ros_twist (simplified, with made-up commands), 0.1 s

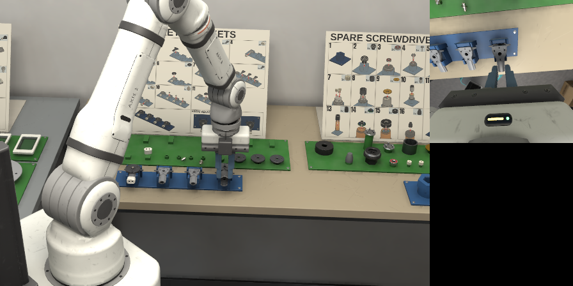R 516 64 59, 1 0 -100, 68 -73 1, 16. Base. Camera -545 -913 1024, 62 59 -52, 70 -71 2

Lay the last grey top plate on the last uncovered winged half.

twist: {linear: {x: 0.000, y: 0.000, z: -0.021}, angular: {x: 0.00, y: 0.00, z: 0.00}}
gripper: {position: 0.013}
cmd_vel: {linear: {x: 0.000, y: 0.000}, angular: {z: 0.00}}
